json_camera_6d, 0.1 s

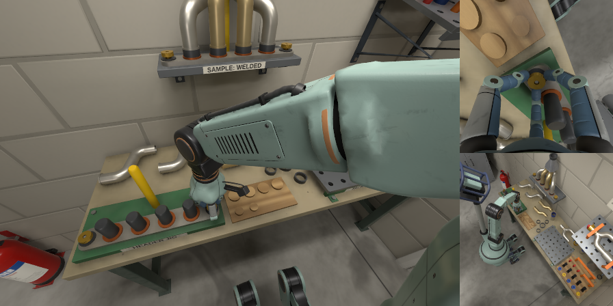R -54 154 488, 0 71 70, -72 49 -50, 29, tips 0 -22 147, 20 11 147, -20 11 147. Base. Head -14 45. Camera 1259, 0 -71 -70
{"arm": {"position": [-0.054, 0.154, 0.488], "rotation": [0.699, 0.503, -0.509, -0.716, 0.488, -0.500], "gripper": 0.029, "thumb": [0.000, -0.022, 0.147], "index": [0.020, 0.011, 0.147], "middle": [-0.020, 0.011, 0.147]}, "base": [0.000, 0.000, 0.000], "head": [-0.251, 0.779]}

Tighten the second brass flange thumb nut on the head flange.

{"arm": {"position": [-0.054, 0.154, 0.488], "rotation": [0.673, 0.519, -0.526, -0.739, 0.470, -0.482], "gripper": 0.011, "thumb": [0.000, -0.017, 0.147], "index": [0.019, 0.011, 0.147], "middle": [-0.015, 0.009, 0.147]}, "base": [0.000, 0.000, 0.000], "head": [-0.251, 0.779]}
